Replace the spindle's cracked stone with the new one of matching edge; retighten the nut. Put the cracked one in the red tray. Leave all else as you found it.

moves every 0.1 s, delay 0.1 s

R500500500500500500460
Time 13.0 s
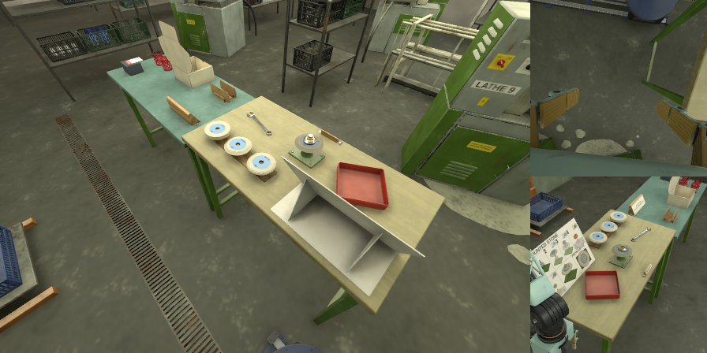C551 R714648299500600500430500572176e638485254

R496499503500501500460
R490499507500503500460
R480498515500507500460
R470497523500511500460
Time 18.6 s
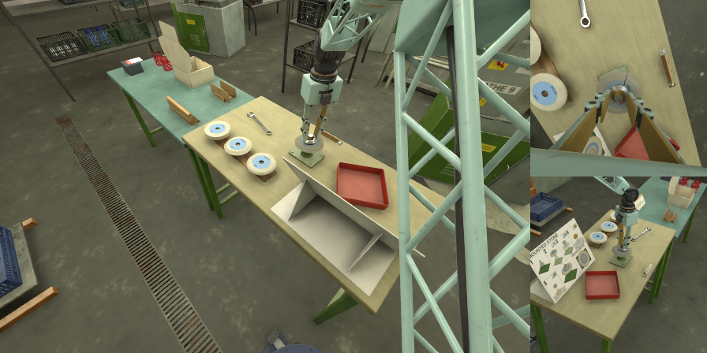C551 R546651428500600500597500524040e544504327

R500500500500500500471
hold
hold
hold
hold
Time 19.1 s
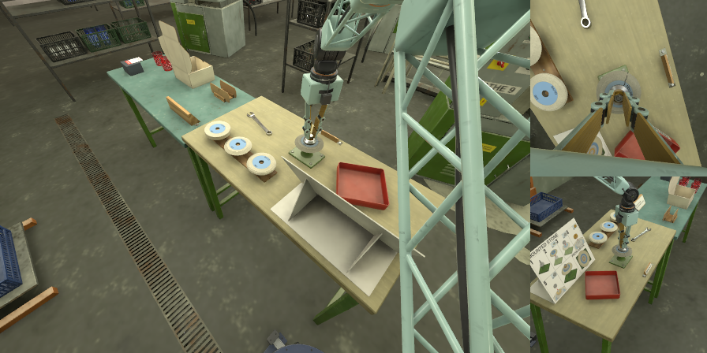C551 R546650428500600500597500524018e544504327

hold
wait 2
R500501500500483500500
R500501500500466500500
R500501500500468500500
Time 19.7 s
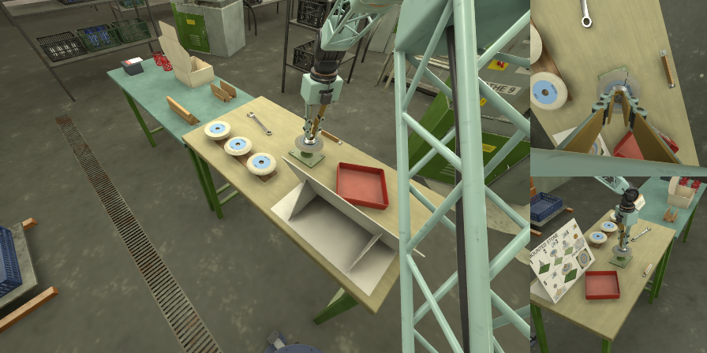C551 R546650428500600500592500538018e544504327

R500501500500484500500
hold
hold
R500501500500483500500
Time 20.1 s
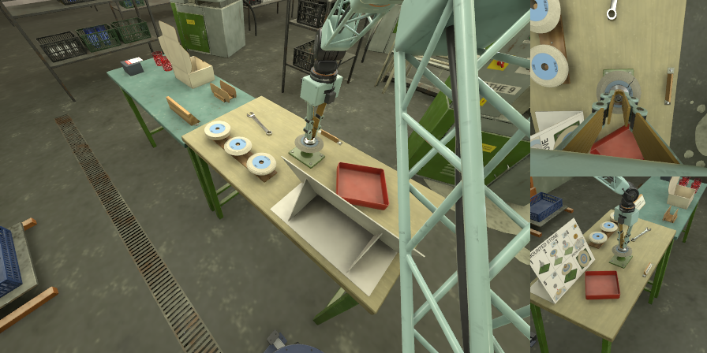C551 R546650428500600500582500557018e544504327

R500501500500466500500
R500501500500458500500
R500501500500458500500
R500501499500458500500
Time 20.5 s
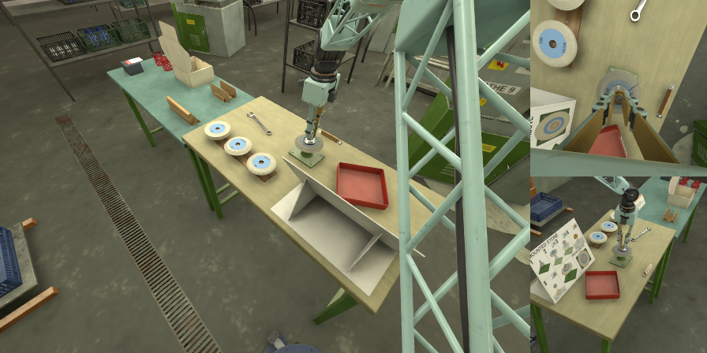C551 R546650428500600500549500587018e544504327

R500501499500458500500
R500501499500458500500
R500501499500458500500
R500501499500458500500
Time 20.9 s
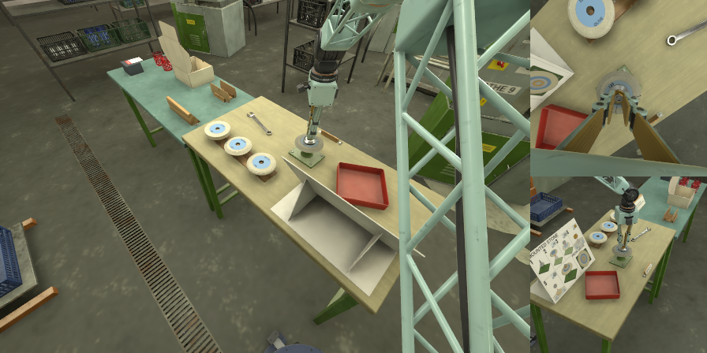C551 R546650428500600500490500600018e544504327

R500501499500458500500
R500501499500458500500
R500501499500458500500
R500501499500458500500
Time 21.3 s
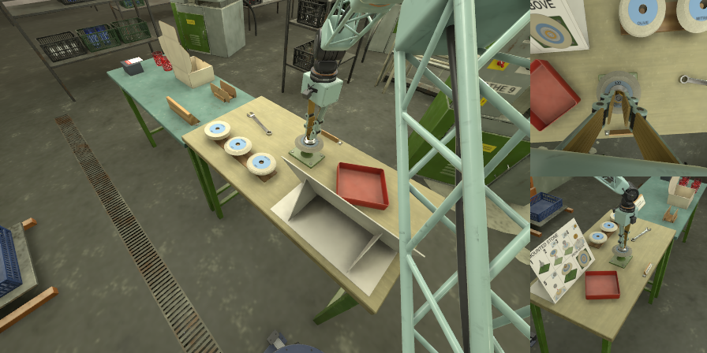C551 R546650428500600500435500576018e544504327

R500501499500458500500
R500501499500458500500
R500501499500458500500
R500501499500458500500
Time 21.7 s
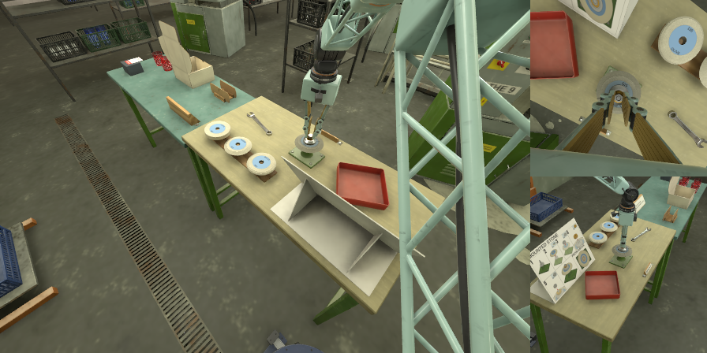C551 R546650428500600500403500525018e544504327

R500501499500458500500
R500501499500458500500
R500501499500458500500
R500501499500458500500
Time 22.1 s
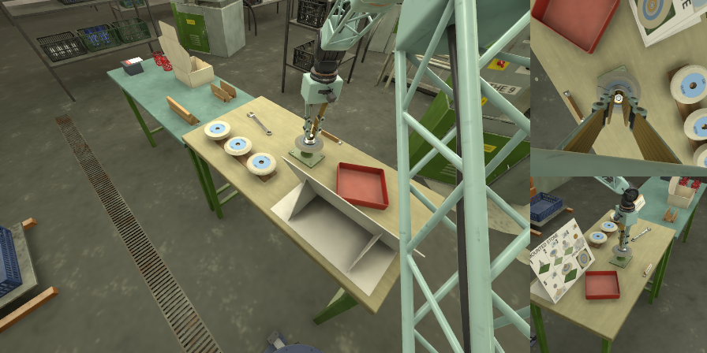C551 R546650428500600500406500466018e544504327

R500501499500458500500
R500501499500458500500
R500501499500458500500
R500501500500458500500
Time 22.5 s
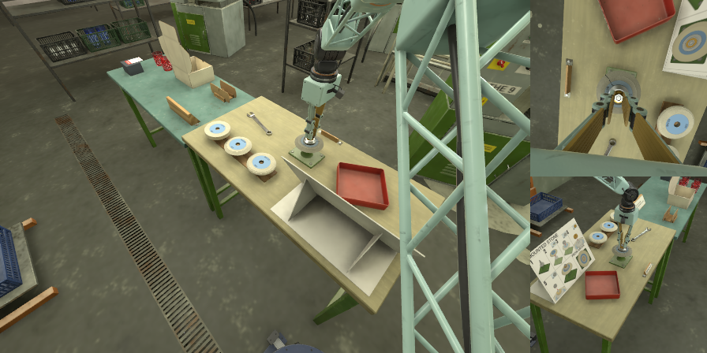C551 R546650428500600500442500418018e544504327

R500501500500458500500
R500501500500458500500
R500501500500458499500
R500501500500458499500
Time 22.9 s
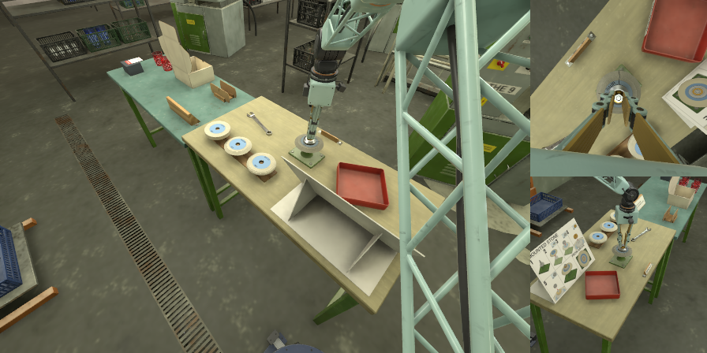C551 R546650428500600500499500400018e544504327

R500501500500458500500
R500500500500458500500
R500500500500458500500
R500500500500458500500
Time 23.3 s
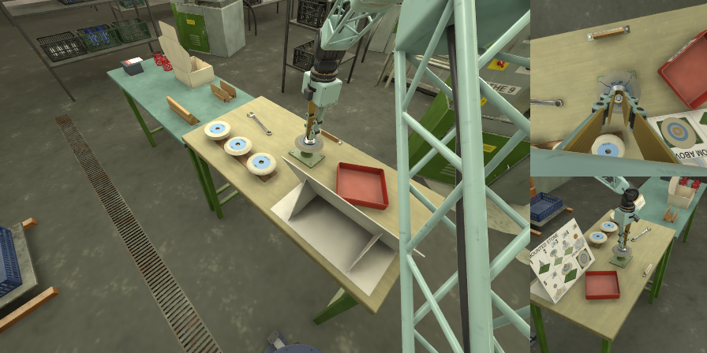C551 R546650428500600500556500417018e544504327

R500500500500458500500
R500500500500458500500
R500500500500461500500
R500501500500475500500
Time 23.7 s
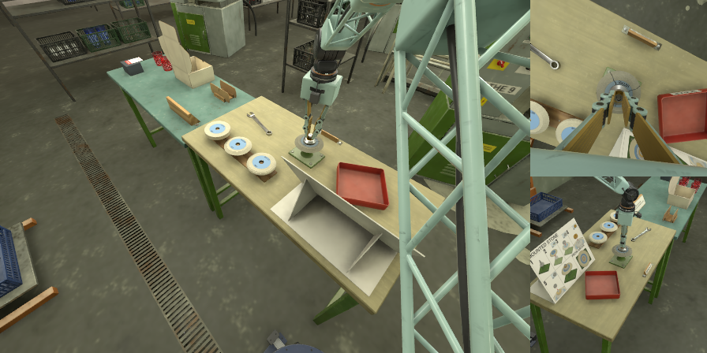C551 R546650428500600500593500464018e544504327

hold
R500501500500499500500
hold
R500501500500500500510
hold
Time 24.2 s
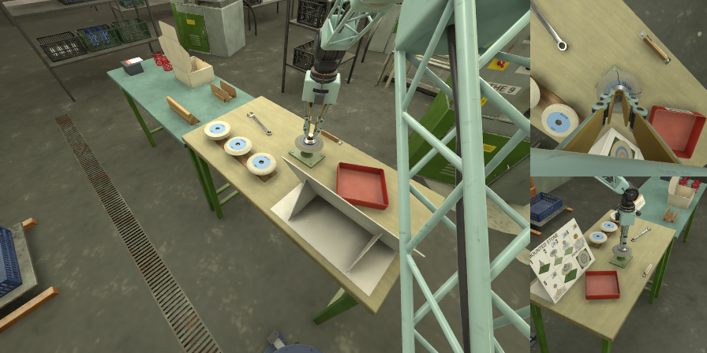C551 R546650428500600500598500479018e544504327

hold
hold
hold
R500499500
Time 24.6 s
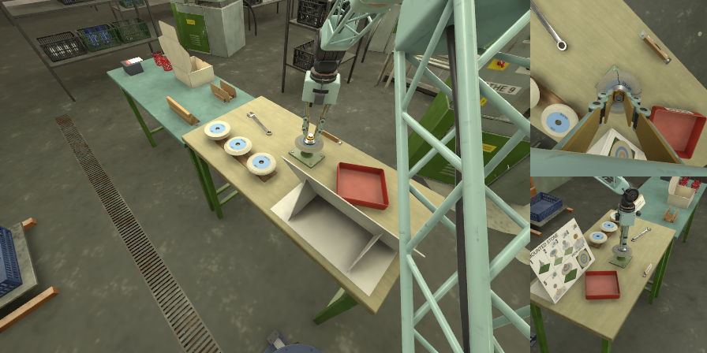C551 R546650428500600500598500479028e544504327

R500499500500503500500
R500500500500517500500
R500500500500533500500
R500500500500542500500
R500500500500543500500
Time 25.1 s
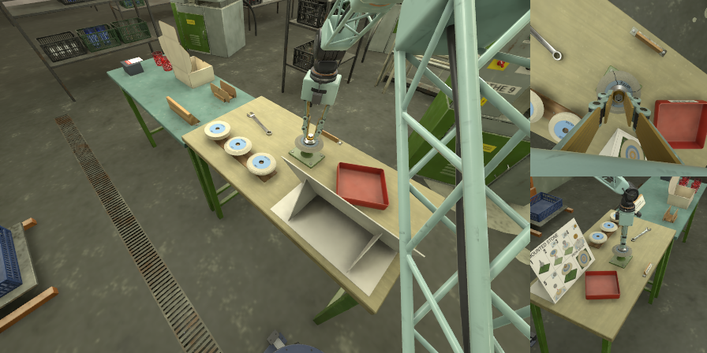C551 R546650428500600500586500450028e544504327

R500500500500543500500
R500500500500543500500
R500500500500543500500
R500500500500543500500
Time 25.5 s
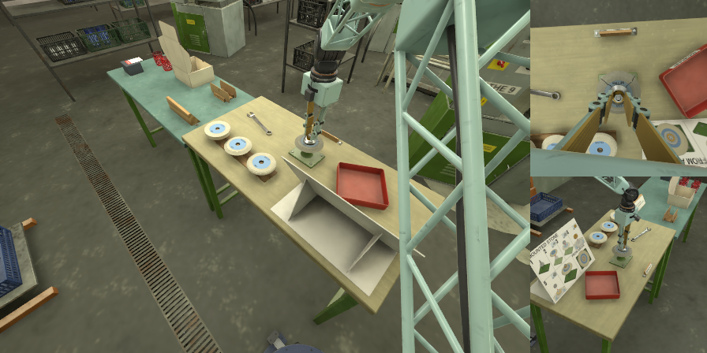C551 R546650428500600500540500409028e544504327

R500500500500543500500
R500500500500543500500
R500500500500543500500
R500500500500543500500
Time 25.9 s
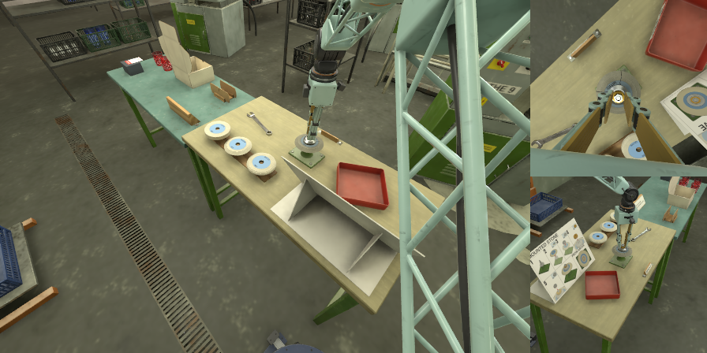C551 R546650428500600500479500402028e544504327

R500499500500543500500
R500500500500543500500
R500500500500543500500
R500500500500542500500
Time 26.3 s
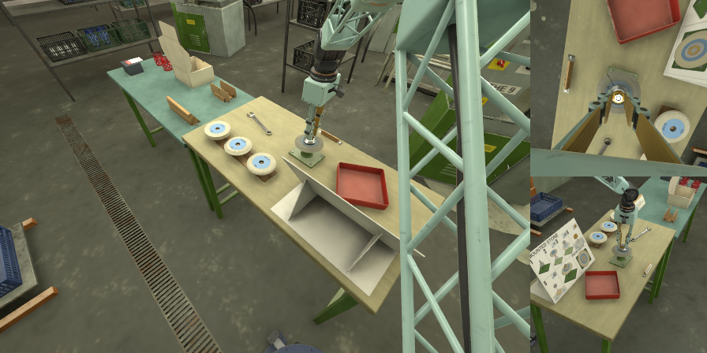C551 R546650428500600500426500433028e544504327

R500499500500542500500
R500500500500543500500
R500500500500543500500
R500500500500543500500
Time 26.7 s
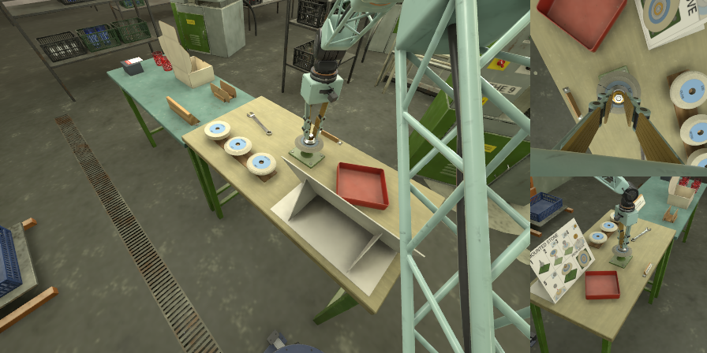C551 R546650428500600500401500489028e544504327

R500500500500543500500
R500500500500542500500
R500500500500542500500
R500500500500543500500
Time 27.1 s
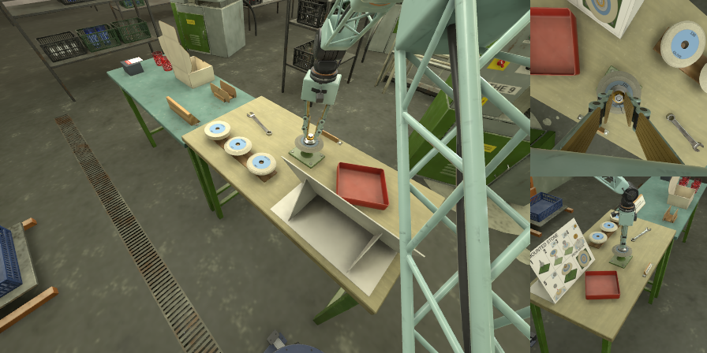C551 R546650428500600500413500548028e544504327

R500500500500543500500
R500500500500543500500
R500500500500543500500
R500500500500543500500
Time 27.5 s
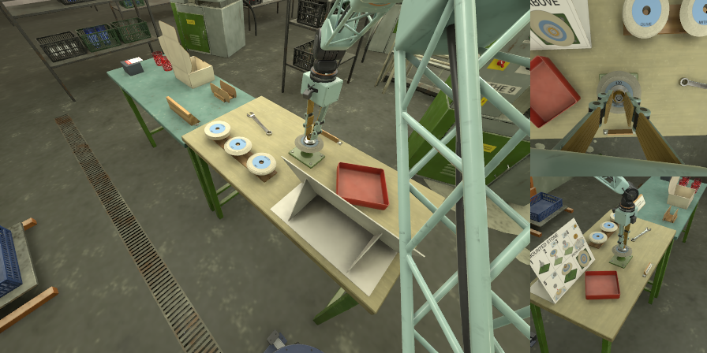C551 R546650428500600500458500591028e544504327

R500500500500542500500
R500500500500543500500
R500500500500543500500
R500500500500543500500
